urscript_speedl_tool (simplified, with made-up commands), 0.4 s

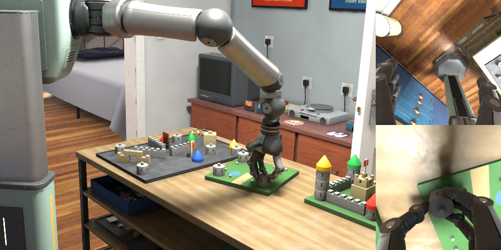R 254 562 1450, -3 100 6, -69 -6 73, 33, tips 0 -22 144, 23 16 145, 0 29 147, -23 15 145. L -683 189 1935, 0 100 0, 99 0 -11, 126, tips 0 76 145, 23 -74 147, 0 -74 147, -23 -74 147. Base. Camera 613, 0 26 96, 100 -1 0

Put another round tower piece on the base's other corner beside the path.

right: speedl(in_tool([0.000, -0.001, 0.020, 0.00, 0.00, 0.00]), a=5)
right: rq_move(218)
right: set_thumb([0.000, 0.000, 0.000])
right: set_index([0.000, 0.000, 0.000])
right: set_middle([0.000, 0.000, 0.000])
right: set_ring([0.000, 0.000, 0.000])
left: speedl(in_tool([0.000, 0.000, 0.000, 0.00, 0.00, 0.00]), a=5)
left: rq_move(0)
left: set_thumb([0.000, 0.000, 0.000])
left: set_index([0.000, 0.000, 0.000])
left: set_middle([0.000, 0.000, 0.000])
left: set_ring([0.000, 0.000, 0.000])
set_base([0.000, 0.000, 0.000])
